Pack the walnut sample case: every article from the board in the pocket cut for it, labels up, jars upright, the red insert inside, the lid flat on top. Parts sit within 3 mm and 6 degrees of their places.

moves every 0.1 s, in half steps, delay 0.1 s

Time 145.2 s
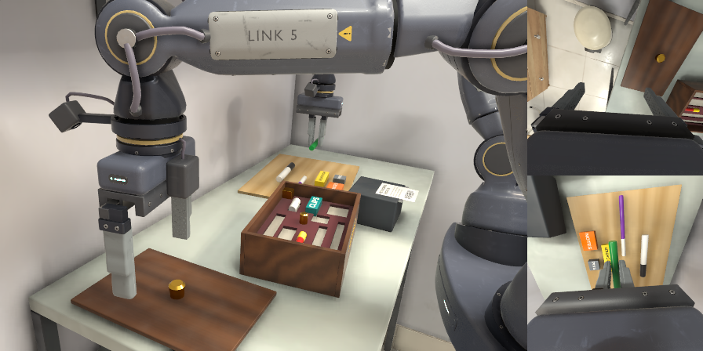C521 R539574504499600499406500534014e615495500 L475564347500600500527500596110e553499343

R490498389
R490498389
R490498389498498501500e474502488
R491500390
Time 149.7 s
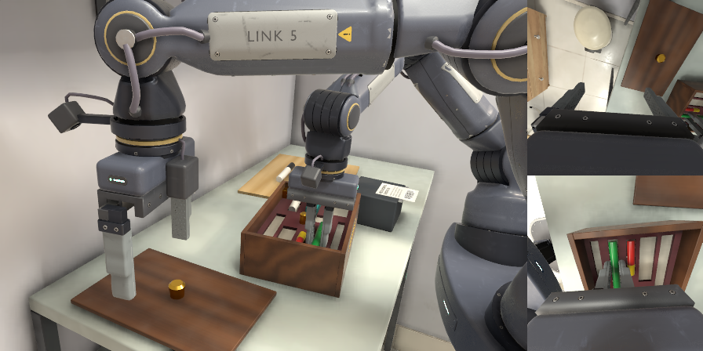C521 R529590408500600500405500531017e575504466 L474564347500600500527500596110e553499343

hold
hold
R503474501
R502448503
R509434523
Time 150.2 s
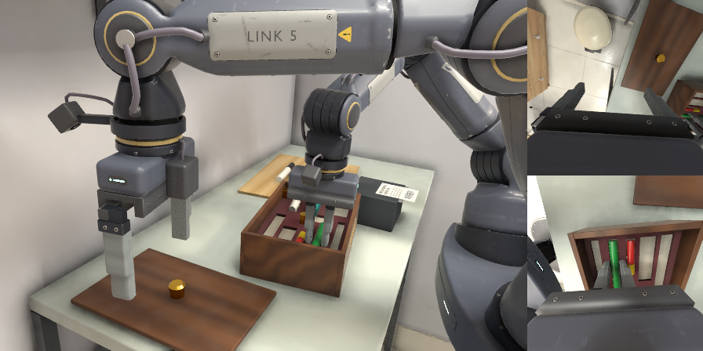C521 R529587408500600500405500531017e576502466 L474564347500600500527500596110e553499343

R517440546500502500524
R524456577
R531480599
R532492609
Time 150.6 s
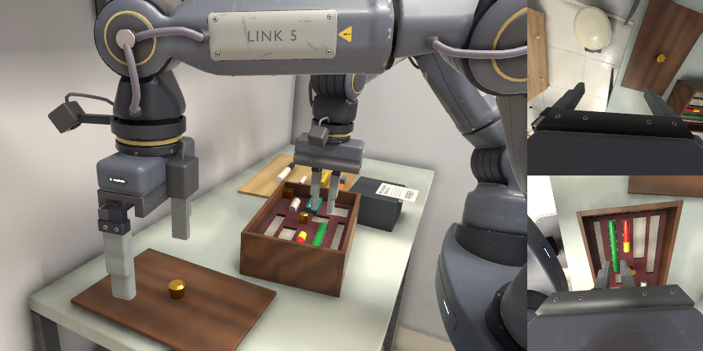C521 R533576420499600500405499532017e588496477 L474564347500600500527500596110e553499343

R532496609500502500500e564484562
R534498608
R534500608
R534500608
